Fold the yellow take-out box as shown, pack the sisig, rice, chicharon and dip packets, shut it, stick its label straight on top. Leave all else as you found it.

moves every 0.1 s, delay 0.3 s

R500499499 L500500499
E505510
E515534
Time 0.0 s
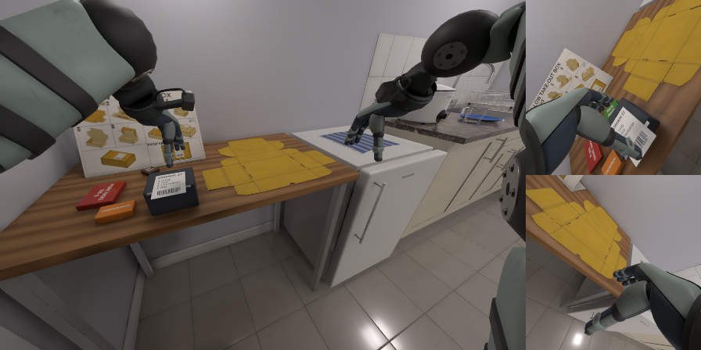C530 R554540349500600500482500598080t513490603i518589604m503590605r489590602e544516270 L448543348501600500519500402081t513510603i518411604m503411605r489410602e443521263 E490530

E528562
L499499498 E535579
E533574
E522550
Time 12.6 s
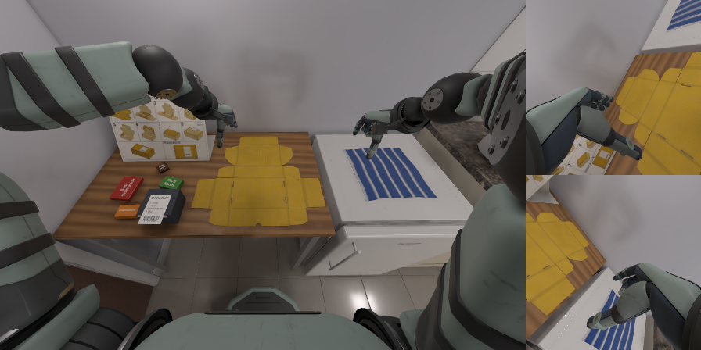C552 R559587341499600504488496599045t513499603i513578603m505537562r491534555e533512263 L473594358501600499461500408081t513510603i518411604m503410605r489410602e415533287 E500552

R472542500503493501500t500500497i500499497m501500500r500499500e511507521 L508551501500525500500
R471541499502493501500t500501499i500498499e512510525 L509550501500526499500
R471541498502494500500t501509497i501492499m500500499r500500499e513512528 L509550501500526499500
R472541496503494500500t500498498i500502497m500500501r500500501e509516531 L508550500500526500500
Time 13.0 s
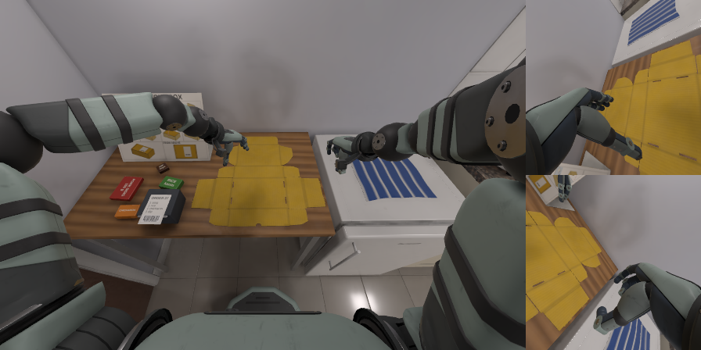C552 R547606342497600508479491597027t513512596i513567597m505537561r491534555e537513269 L476616358501600498429499430081t513510603i518411604m503410605r489410602e413546295 E500552

R472541493503493501500t500501498i500499498m499500500r500501500e501521532 L509550500500526500500
R471541490503493501500t500497498i499503497m500500501r500500501e502524532 L508547500500524499500
R471539487503493501500t499496499i499503499e498526530 L505528499500515499500
R471537483503494501500e498527529 L502508499501505500500
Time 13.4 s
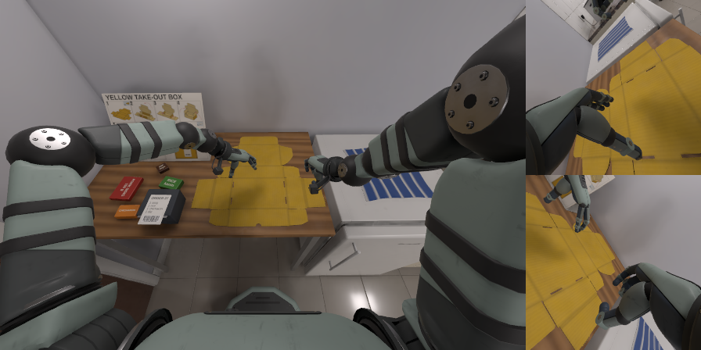C552 R535622341496599511470488595022t513515593i514564594m505537561r491534554e540517278 L480636359501600497409499458081t513510603i518411604m503410605r489410602e417557302 E500552

R471535476503494501500e498528527
R473532470503493501500e495530524
R475529466505493501500e500534525
R478524466506495502500e501535523
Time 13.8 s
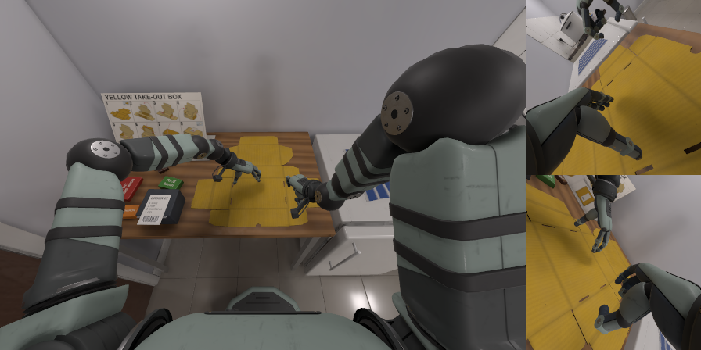C552 R522640335493599514461484591030t513510591i513569592m505537562r491534555e539528291 L482650359501600496402500481081t513510603i518411604m503410605r489410602e423566306 E500552

R487514478504497502500
R496504492
hold
hold
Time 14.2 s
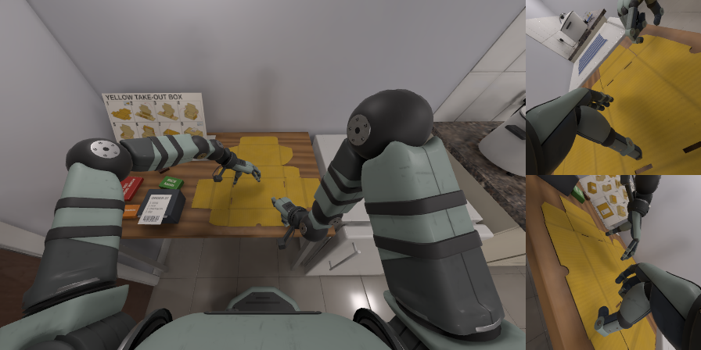C552 R511653322489597520453477585031t512509591i513569592m505537562r491534555e539542302 L482649359501600497402500480081t513510603i518411604m503410605r489410602e423566306 E500552

hold
hold
L500499498
hold
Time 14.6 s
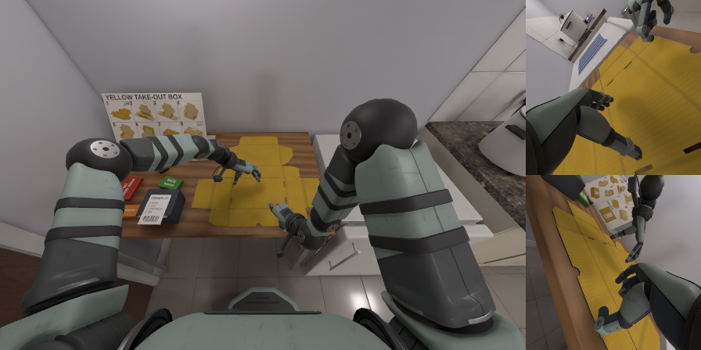C552 R510654320488597521452476585031t512509591i513569592m505537562r491534555e538545303 L482649359501600497402500480081t513510603i518411604m503410605r489410602e423566307 E500552

hold
hold
R500513497 L501512500
R500524496 L501524501
R500521498 L501523500
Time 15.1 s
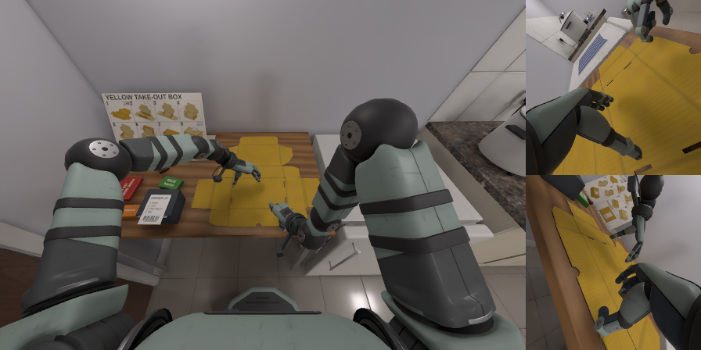C552 R510654320488597521452476585031t512509591i513569592m505537562r491534555e538545303 L482649359501600497402500480081t513510603i518411604m503410605r489410602e423566306 E500552

R500511499e505514507 L501514500
R500506498e510510506 L501508498
R501505498e511509505 L500507498
L500509498
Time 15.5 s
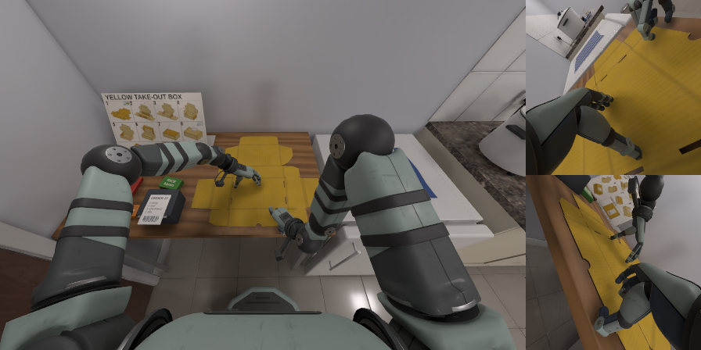C552 R510662319488597521452476585031t512509591i513569592m505537562r491534555e539554306 L482658359501600497402500480081t513510603i518411604m503410605r489410602e425572307 E500552

L500512498
Rt501497500
hold
Lm500499502
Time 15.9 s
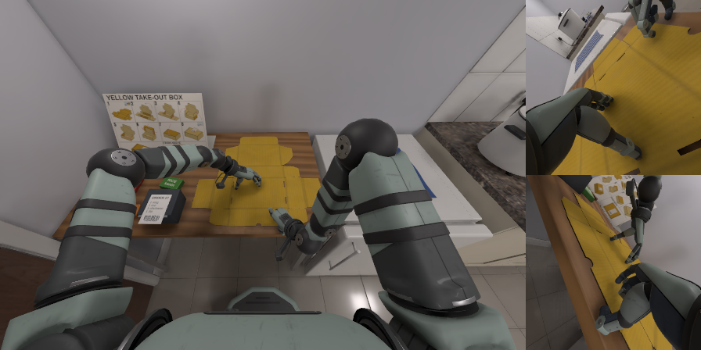C552 R510663320489597521452476585029t512511591i513569592m505537562r491534555e542556309 L483660361503600498402503480081t513511603i518411604m503411604r489410602e425574309 E500552

R500503500t502496501
L499511498
hold
Rt502495500 Lt499498501m500498502
